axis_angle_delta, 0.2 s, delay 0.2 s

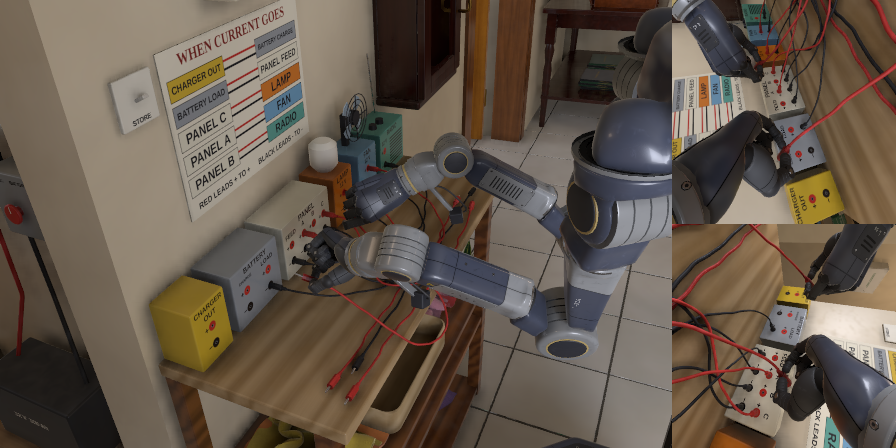R 561 -1 124, 77 -23 -59, 28 96 -1, 2, tips 19 34 107, 19 57 108, 6 45 63, -10 43 56, -22 42 51. L 539 208 123, 75 32 -58, -39 92 0, 1, tips 18 -35 106, 19 -58 108, 6 -45 62, -10 -43 56, -22 -42 50. Base. Camera 61 919 757, 43 -74 -52, -88 -46 -7

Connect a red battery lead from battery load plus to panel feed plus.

right position: 4.7 5.3 -4.1; rotation: 0.08 0.50 0.86 16.7; gripper: 0.0; thumb: 0.2 2.1 -1.4; index: 0.4 -1.9 -1.3; middle: 0.0 0.0 -0.1; ring: 0.0 0.0 0.0; little: 0.0 0.0 0.0
left position: 3.8 -0.7 -1.5; rotation: -0.02 0.11 -0.99 14.8; gripper: 0.0; thumb: 0.2 -1.8 -1.0; index: 0.3 1.7 -1.2; middle: 0.0 0.0 0.0; ring: 0.0 0.0 0.0; little: 0.0 0.0 0.0
base: 0.0 0.0 0.0
